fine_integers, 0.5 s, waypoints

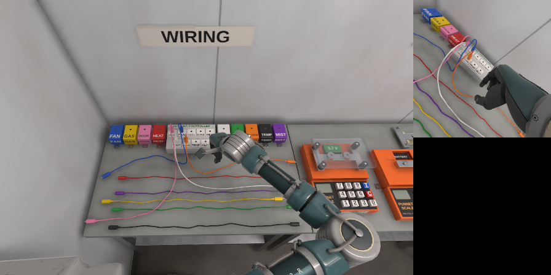R 528 -222 148, -8 7 -99, 97 25 -6, 13, tips 15 27 124, 16 66 125, 7 44 74, -10 40 66, -21 39 60. Base. Camera 114 -176 910, 54 -2 -84, -2 -100 1
52829,-22155,14823,-18674,-23950,-76,1255,1500,2718,12439,1554,6589,12546,669,4356,7389,-981,4007,6581,-2116,3890,5967,0,0,0

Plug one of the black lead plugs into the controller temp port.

37888,-33819,11162,-21846,-25156,5016,1208,1487,2730,12438,1544,6569,12544,666,4363,7406,-984,4014,6579,-2090,3881,5973,-4,-8,0
